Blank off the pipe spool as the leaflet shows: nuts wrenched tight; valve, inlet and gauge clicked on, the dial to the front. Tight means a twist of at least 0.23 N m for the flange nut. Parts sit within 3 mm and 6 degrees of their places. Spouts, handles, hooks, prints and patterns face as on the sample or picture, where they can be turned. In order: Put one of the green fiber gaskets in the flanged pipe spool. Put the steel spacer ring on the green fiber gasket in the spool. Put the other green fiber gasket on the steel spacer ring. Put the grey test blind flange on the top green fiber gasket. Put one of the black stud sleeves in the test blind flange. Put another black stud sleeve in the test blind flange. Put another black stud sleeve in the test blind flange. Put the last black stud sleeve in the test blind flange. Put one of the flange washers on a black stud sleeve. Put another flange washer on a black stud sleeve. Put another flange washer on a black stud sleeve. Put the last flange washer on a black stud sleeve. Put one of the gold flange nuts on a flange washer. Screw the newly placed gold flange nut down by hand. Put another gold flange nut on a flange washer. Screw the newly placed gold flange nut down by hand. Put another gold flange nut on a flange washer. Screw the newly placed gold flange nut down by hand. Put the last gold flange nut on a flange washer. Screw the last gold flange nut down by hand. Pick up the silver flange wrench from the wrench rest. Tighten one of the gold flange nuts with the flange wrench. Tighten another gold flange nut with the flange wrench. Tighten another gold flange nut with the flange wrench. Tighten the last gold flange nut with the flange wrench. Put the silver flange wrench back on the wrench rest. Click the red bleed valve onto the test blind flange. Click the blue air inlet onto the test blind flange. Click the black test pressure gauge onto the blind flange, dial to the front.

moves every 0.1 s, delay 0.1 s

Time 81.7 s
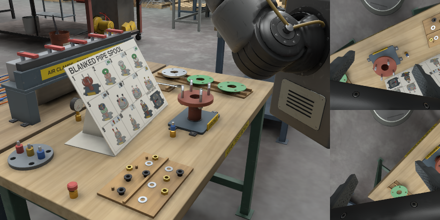C525 R619542502500600500408500461110e683468511 L553549480500600501408500460110e502468444

B551502541
L497502503 B558502547
B563503551
B565503553
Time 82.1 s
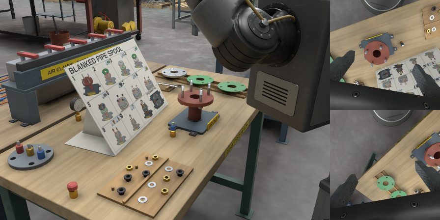C525 R596543523500600500414500450110e661468537 L534550493500600500414500449110e489468448

B565503553
B561503550
B556503546
B549502539
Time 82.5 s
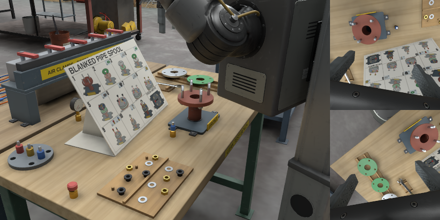C525 R565543543500600500423500437110e628468567 L508550503500600500423500436110e472468453

B538501529
B526501521
B514501512
R504499498
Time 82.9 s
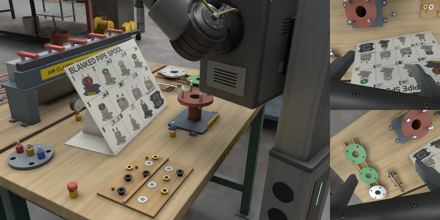C525 R547543552500600500428500430110e604468583 L494550507500600500428500430110e460468454

R504499498
hold
hold
hold
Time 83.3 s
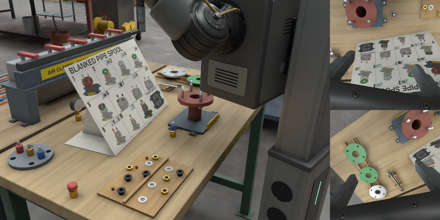C525 R548543552500600500428500431110e603468583 L495550507500600500428500430110e460468454

R499506504500506500460e502499499 L493501498500493500500 B500500500
R501512507500514500460e503499500 L488500493500485500500
R502521512500523500460e501506506 L481499488500476500500
R501528517500531500460e497514513 L475499485500468500500
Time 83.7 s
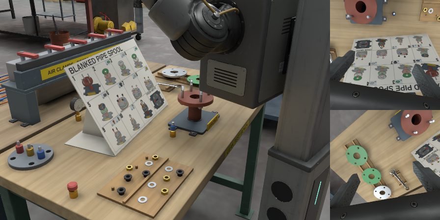C525 R548546554500600500420500440094e604468583 L491550505500600500439500421110e459469452

R500533520500535500473e496520518 L470500484500464499500
R499533521500536500500e496521518 L468501484499463500500e492500472
R501533521500536500500e497521517 L469501484499463500500e495498472
R502532520500537500500 L471499483500463500500e495500473
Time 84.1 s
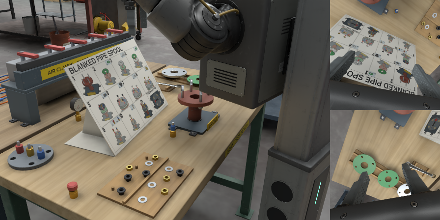C525 R548560562501600500401500486060e603475590 L479550498501600499485500401110e453471442

R503532520500537500500 L472499483500463500500e497499473
R502533520501536500500 L470500483500463501500e498500476
R503533519501536500500 L469500484500463501500e495504478
R505533517500536500500 L470500484500463500500e493507480
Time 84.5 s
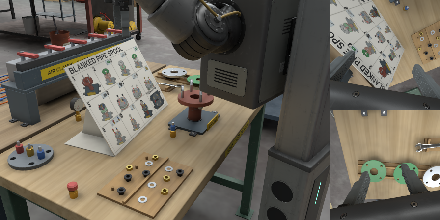C525 R549573570501600500407501537060e601484596 L467550491501600500538500407110e452471431

R507533514500536500500 L470500484499464500500e494506481
R510533512501536500500 L470500484499464501500e500501481
R513532510501536500500 L471500484500464501500e501501482
R516532508500537501500 L472499484500465501500e498503483
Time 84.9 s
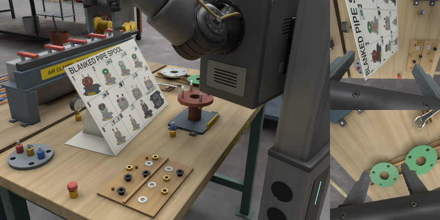C525 R552587576501600500438501578060e601494602 L455550484501600500579499439110e450473423

R518532506500537501500 L477499487500471500500
R518533504500536500500 L484500491500480500500
R520533504500536500500 L492501496499490500500
R520533504500536500500
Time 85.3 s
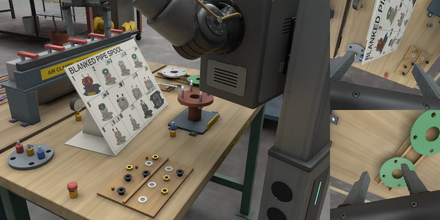C525 R559601578501600499485501599060e605504607 L447550479501600500596499472110e449475417

R521533504500536500500 L500499500500500501500
R521532503500536500500 L501499500
R519530503501534500500 L501500500500500500500
R517529503501531500500 L500500500
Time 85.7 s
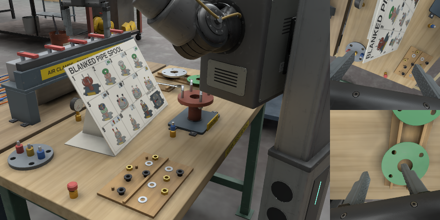C525 R567614580500600499536501593060e611516611 L446550479500600500596500473110e449475416

R511526502500521500500
R505522501500510500500 L500500500
R502513500500503500500
R500505500
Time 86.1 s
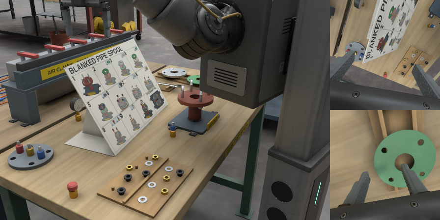C525 R571624581500600500559500581060e614525612 L446550479501600500596499473110e449475417

R500500500
hold
hold
R501505500
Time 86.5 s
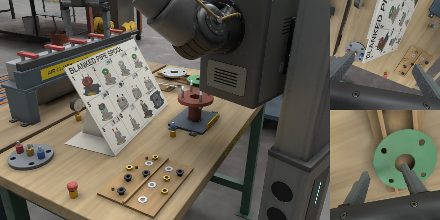C525 R572625581500600500559500581060e614526612 L446550479501600500596499473110e449475417

R501510499
R501511499
R500510500
R500509500
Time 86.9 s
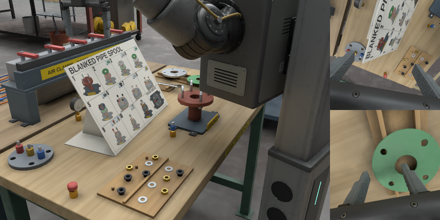C525 R572628581500600500559500581060e614528613 L446550479501600500596499473110e449475417

R500508499
hold
R500501500
hold
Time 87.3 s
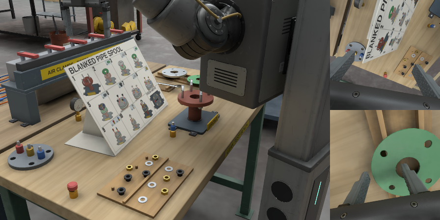C525 R572631581500600500559500581060e613531613 L446550479501600500596499473110e449475417

R500500500500500500460
R500500500500500500460
R500500500500500500460
R500500500500500500460
R500500500500500500460
R500500500500500500490
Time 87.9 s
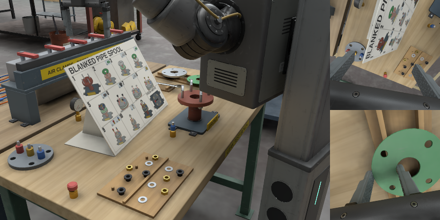C525 R572631581500600500559500581045e613531613 L446550479501600500596499473110e449475417

R500500500500500500490
R500500500500500500490
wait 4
R500489500
R497478498
R486472492e485475498
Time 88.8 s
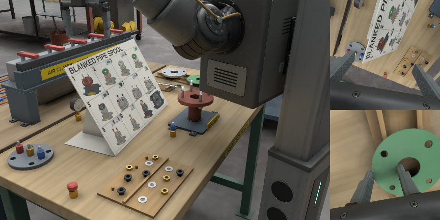C525 R572628581500600500559500581044e613530613 L446550479501600500596499473110e449475417

R474471484500499500500
R463473479
R459476476500498500500
R458478474500498500500
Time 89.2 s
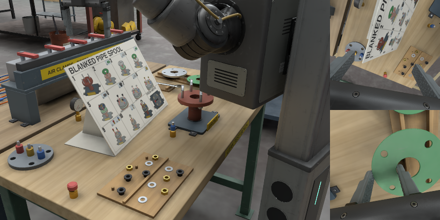C525 R560617574500600500558500581044e602520611 L446550479501600500596499473110e449475417

R460477471500498500500e449477483
R465477466e451476479
R469476462500498500500e455476477
R475477458500498500500e458478475
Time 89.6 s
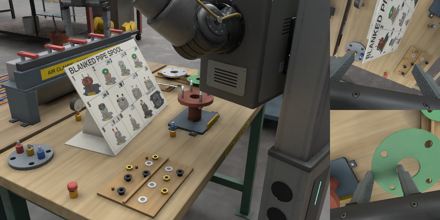C525 R545608561500600500556500583044e581511604 L446550479501600500596499473110e449475417

R480477456500498500500e462477474
R486477453e464477470
R490478453499498500500e468477468
R492480455
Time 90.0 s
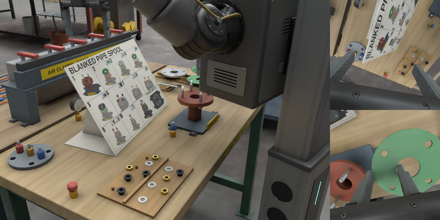C525 R538598542500600500554500584044e565502592 L446550479501600500596499473110e449475417

R494483460500498500500
R496493473500499500500
R497502487
R499505496
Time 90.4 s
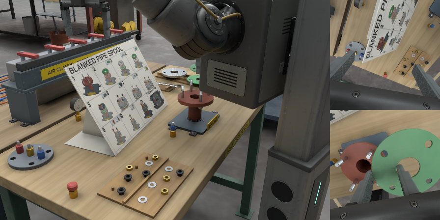C525 R536593528500600500552500585044e555494579 L446550479501600500596499473110e449475417

hold
hold
hold
hold
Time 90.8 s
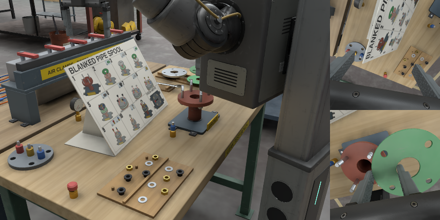C525 R536594528500600500552500585044e553496579 L446550479501600500596499473110e449475417

R497496494
R493493487500499500500
R486496472500498500500
R479501459500498500500
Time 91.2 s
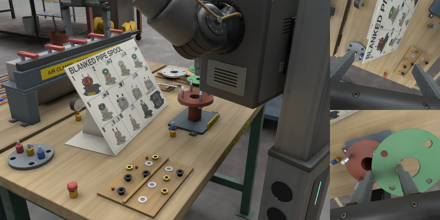C525 R534593524500600500552500586044e552494577 L446550479501600500596499473110e449475417

R476505454500498500500
R478506458e471504461
R486511473500499500500
R494514488
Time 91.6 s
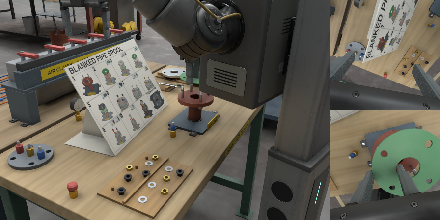C525 R525595507500600500549500587044e539496561 L446550479501600500596499473110e449475417

R499511498
hold
hold
hold
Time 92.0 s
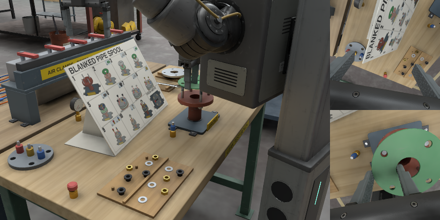C525 R524598505500600500549500587044e536499557 L446550479501600500596499473110e449475417

R501503499
R501507500
R501510500
R500511500
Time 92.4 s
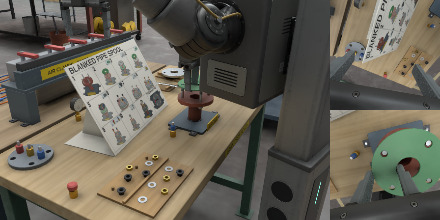C525 R524600505500600500549500587044e535500557 L446550479501600500596499473110e449475417

R500512500
R500511500
R501507500
hold
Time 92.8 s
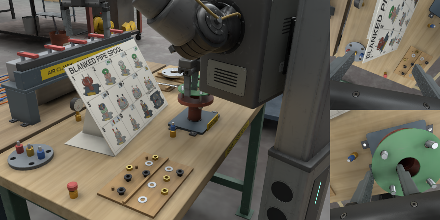C525 R524605505500600500549500587045e533504557 L446550479501600500596499473110e449475417

hold
R500502500
R500502501
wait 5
R499502502
hold
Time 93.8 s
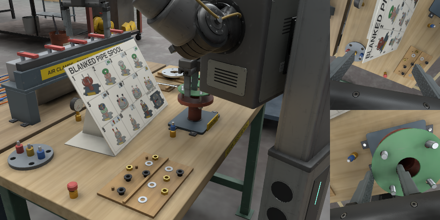C525 R524605505500600500549500587044e533504557 L446550479501600500596499473110e449475417

hold
R500500500
hold
R500503500
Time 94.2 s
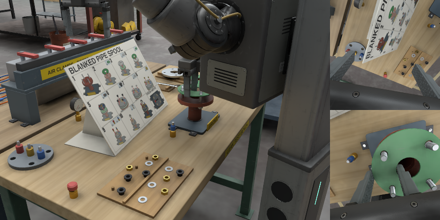C525 R524605505500600500549500587044e533505557 L446550479501600500596499473110e449475417

R500510500
R500515500
R500515500
R500511500
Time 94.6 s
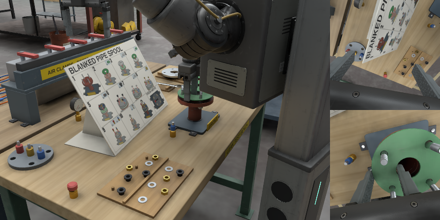C525 R524610505500600500549500587044e532508557 L446550479501600500596499473110e449475417

hold
hold
hold
hold
R500502500500500500513
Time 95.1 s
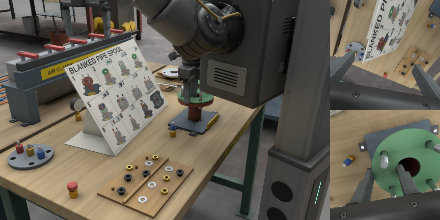C525 R524611505500600500549500587044e531510557 L446550479501600500596499473110e449475417

hold
hold
hold
R501493500
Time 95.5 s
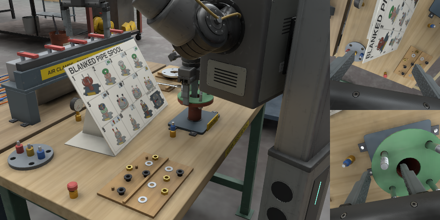C525 R524612505500600500549500587057e531511557 L446550479501600500596499473110e449475417

R501482500
R500470501
R500461503e516467504
R501464512500500500503e521469512
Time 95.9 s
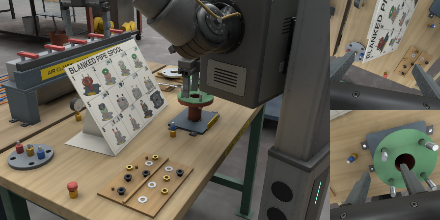C525 R524603506500600500549500587057e533505557 L446550479501600500596499473110e449475417

R500476527500501500500e524480524
R500491542e526494535
R499503552500502500500e527503540
R500510556e528509541
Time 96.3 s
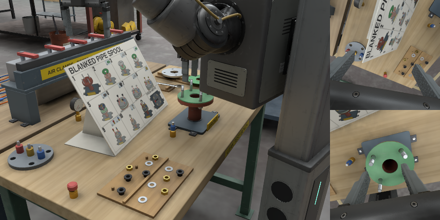C525 R524595518500600500550500587060e543496566 L446550479501600500596499473110e449475417

R500511557500502500500e529510538
R500511556
R499510556500502500500
R499510555
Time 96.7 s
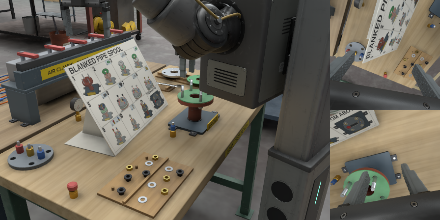C525 R523599541500600500552500585060e554500583 L446550479501600500596499473110e449475417

R498511556501502500500
R496511556
R495510555501501500500
R493510555500502500500e516508512
